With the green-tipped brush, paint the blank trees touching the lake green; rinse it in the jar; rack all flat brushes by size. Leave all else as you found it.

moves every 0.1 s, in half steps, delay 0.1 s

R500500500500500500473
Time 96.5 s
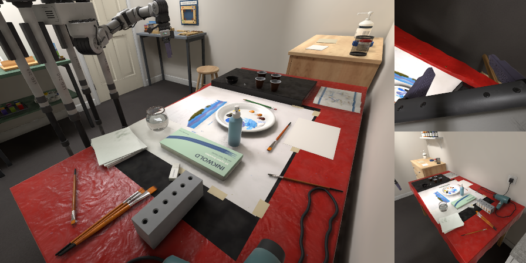C535 R454559531511599492489509599110e382513596

R505500479501500497500
R512500446500502493460
R519500410501504487460
R523498385502506484460
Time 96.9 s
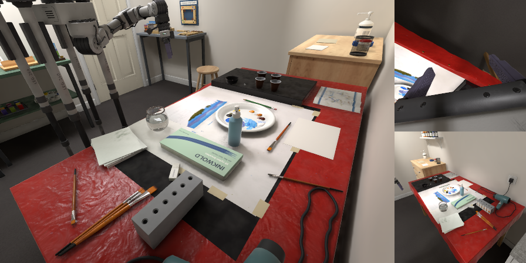C535 R457559521515599492491509599110e388512593

R528498370502506484500
R529498364500506483500
R529498364502506482460
R529496364501506480460e598492416
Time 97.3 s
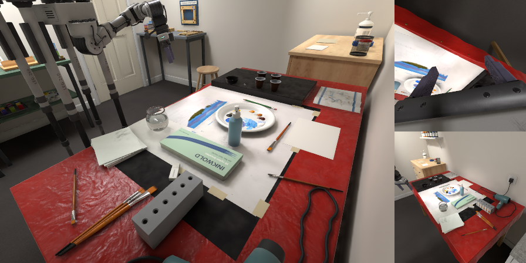C535 R462558498525597493495509600086e402507584

R528496363501506480467e602512409
R528498363500506483500e593506398
R529498364502506482500e579488388
R529496364502506482500e577508382
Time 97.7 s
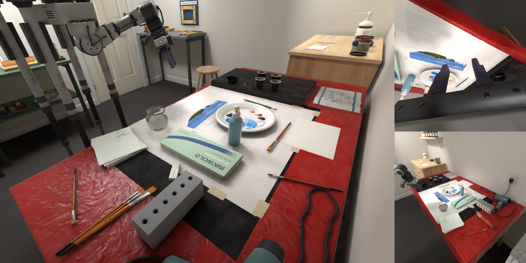C535 R468558467538592493501507600046e426505559

R529496364502506482500e569516378
R529498364502506482500e556510372
R530496366504506481500
R530496366504504481500
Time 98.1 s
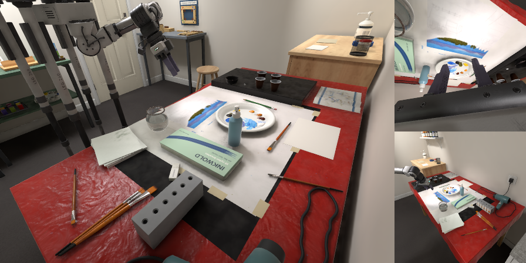C535 R474557439549587493506504600046e438506533

R528496370504504481500
R528496377502504482500
R524496397502504484500
R518498420502504489500
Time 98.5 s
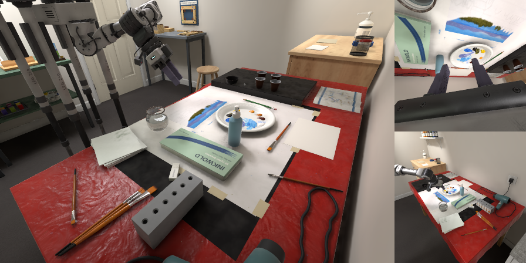C535 R479556416558581494508502600046e440506513

R512498451
R508498480501502497500
hold
hold
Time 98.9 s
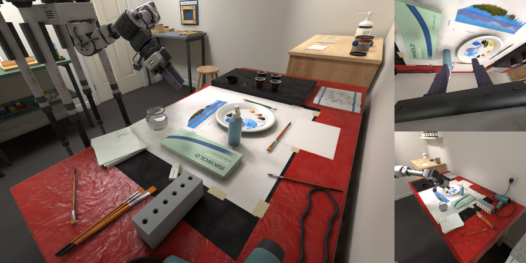C535 R481556407561579494510500599046e439507501

hold
B502501499
B508503497
B517506494
B526508491
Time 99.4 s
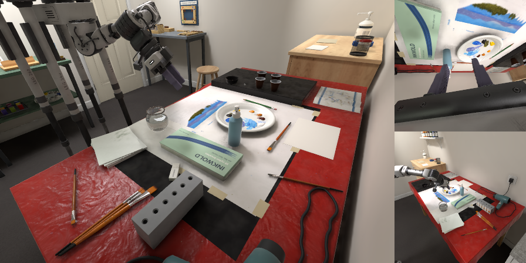C535 R482555407561579493511500599046e442507500

B534511488
B542514485
B549516483
B555518481
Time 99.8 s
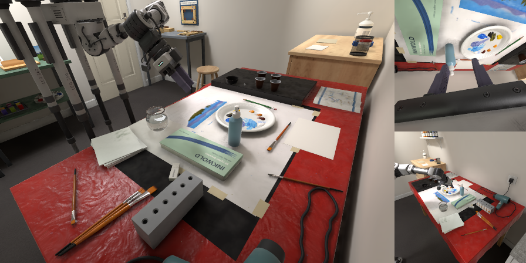C535 R492556399561579491514500599046e458507493

B560519479
B565521477
B568522476
B571522475
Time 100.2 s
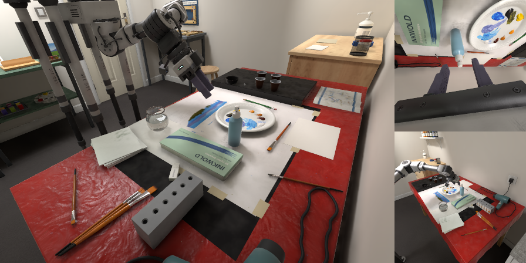C535 R507556386560579488519500598046e475507483

B572522474
B572523474
B570523475
B568522476
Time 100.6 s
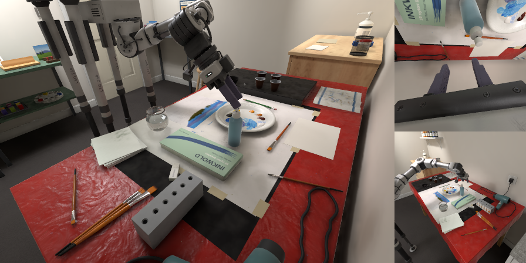C535 R526556368559579484527500596046e501507467

B565520477
B561519478
B556518480
B549517483
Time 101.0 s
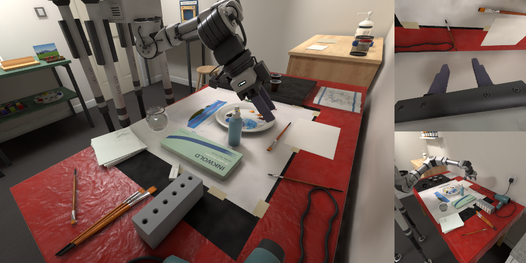C535 R543556350558579480533500594046e524507451

B542514485
B535511488
B527509490
B518506493
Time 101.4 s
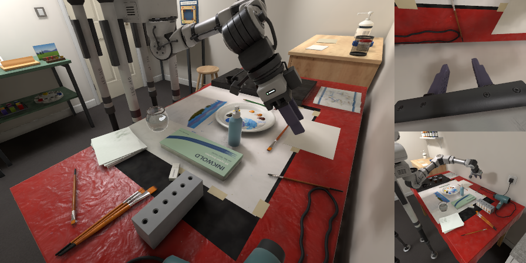C535 R553556337557579477537500593046e539507439

B509503496
hold
hold
hold
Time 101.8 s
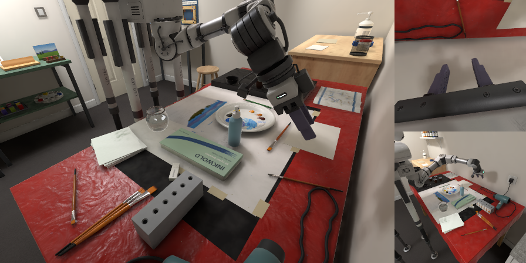C535 R556556334556579477538500592046e543507435

hold
R500506500
R502532504
R504566508
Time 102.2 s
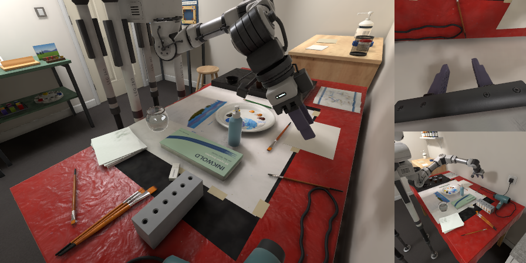C535 R555556334556579476538500592046e543507436

R504592511500498500500
R504598511
R502586510
R504566508
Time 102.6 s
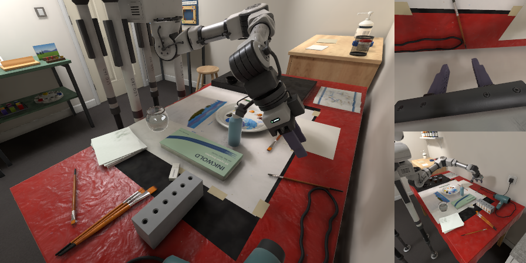C535 R556572336557579477537500593046e545514436

R501536506
hold
hold
R500498500500498500500
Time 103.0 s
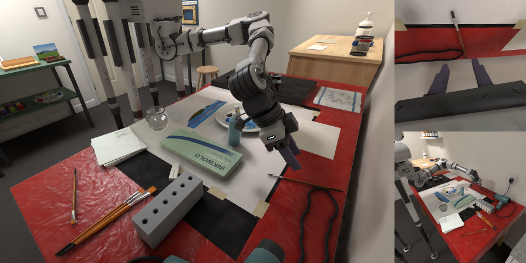C535 R557581337557579477537500593046e546518436

hold
hold
R511526499500498500487
R523552501500498500476
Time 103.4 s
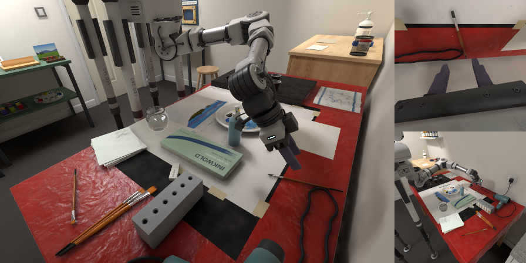C535 R557581337557579477537500593046e546519436

R527568501500496500500
R526560500500496500474
R517548498
R513538497
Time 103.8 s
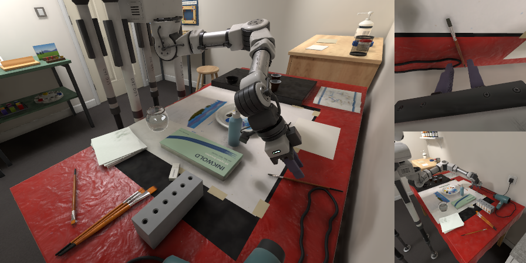C535 R561592337558579479534500594021e547525435

R508532499
R507526498
R504514498
R501506498
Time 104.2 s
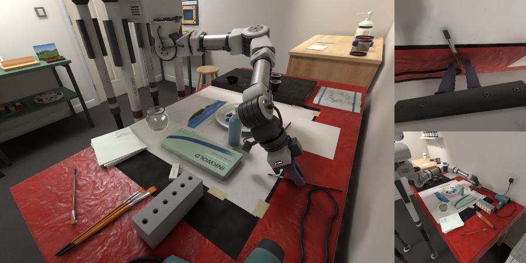C535 R564599336558579479534500594020e547529434

hold
hold
R502504501500500500480
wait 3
R501504498
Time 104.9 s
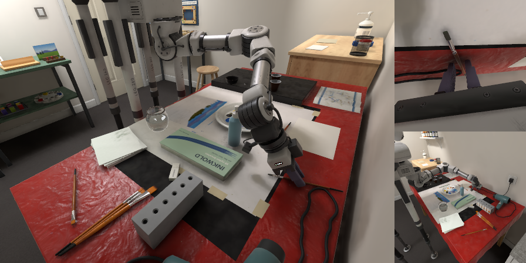C535 R564599336558579479534500594020e547529434

hold
hold
R500504500
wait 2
R500486500500496500500
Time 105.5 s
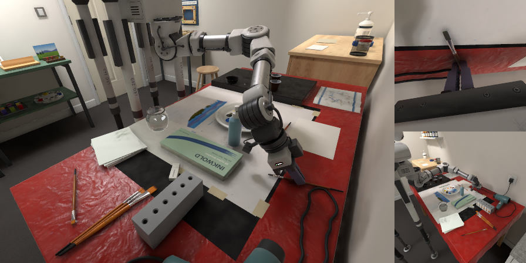C535 R564599336558579479534500594005e547529434

R502470504500488500500
R505468509500470500500
R506484515500450500500
R506498518500434500500
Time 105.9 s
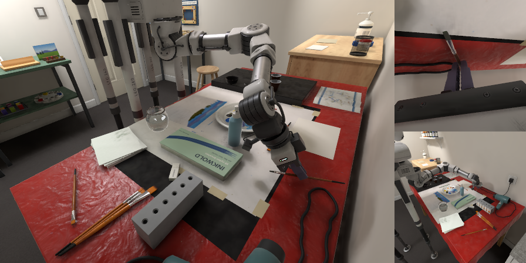C535 R565595338560579487521500598005e546527432

R505500522501424498500
R505498525501422498500
R502498523501424498500
R502498520500430500500
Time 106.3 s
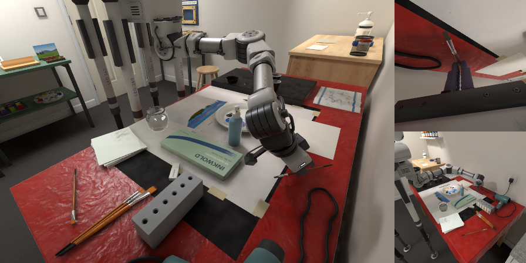C535 R566594343557579523463500593005e538532418

R499500517500440500500
R500506513500456500500
R499516507501472498500
R500524503500486500500
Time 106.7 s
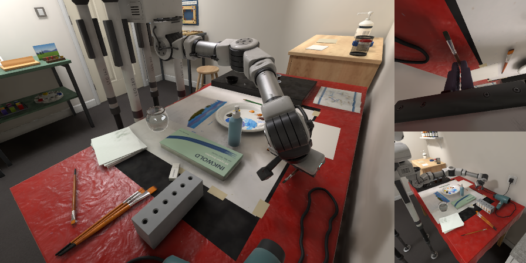C535 R565596345546579541434500575005e532536411

R502526501
R502518501500500500500
hold
hold
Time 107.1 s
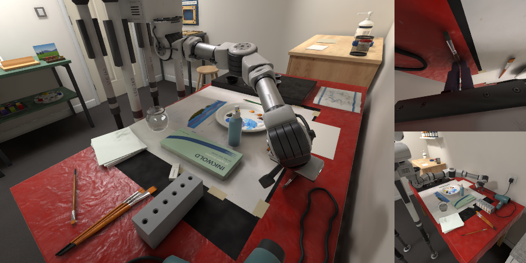C535 R566599346546579542432500574005e532538410

R500500500500500500517
hold
hold
hold
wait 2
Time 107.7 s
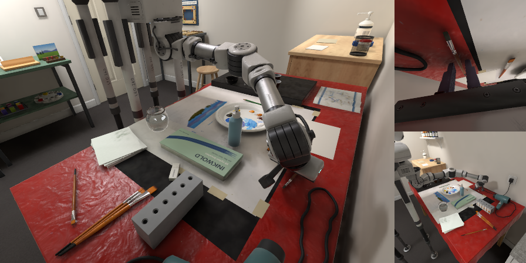C535 R565599345546579542432500574022e532538410

R500496500500500500503
R500474500
R499450502500504503507
R493446512500516513500e521438525
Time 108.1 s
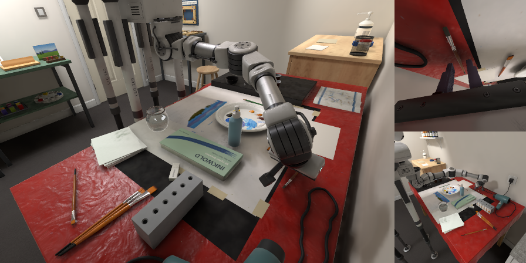C535 R565596346546579542433500574031e532537410

R487460523503530525509e533434548
R481478536504546537500e547450566
R476492539505556545505
R476496542503564547500
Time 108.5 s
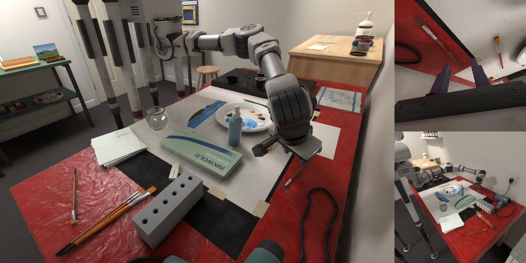C535 R562589351539586533454488588046e538526419

R476496539502568545500
R479494535499570543500
R483494530496570540500
R487494526491572536500
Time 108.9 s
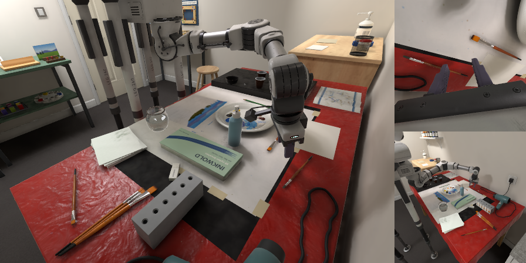C535 R558588358523596518505480598046e547524436

R488494521488574534500
R493494515485574531500
R497494510482574529500
R499492507479574526500
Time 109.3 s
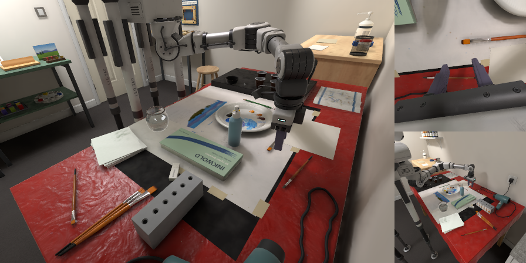C535 R556587362505600502556496583046e552527450

R502492504475576521500
R507490498470576517500
R512490494467574515500e503552534
R516490490464572512500
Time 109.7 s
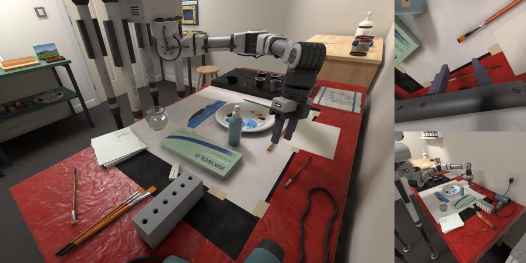C535 R556585362487598485589518542046e554534460

R519492487461572510500
R522490482459570506500
R526488480456568503500
R530488476452566499500
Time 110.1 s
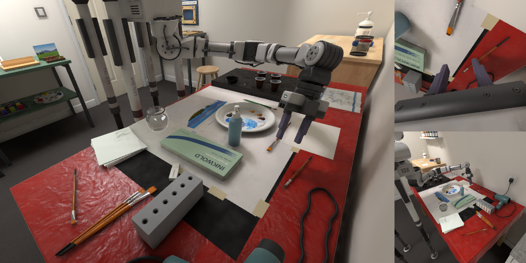C535 R561582359468589468594527482046e554546463

R534490471448564497500
R535490469450560495500
R534490471453554495500
R529490477460542496500
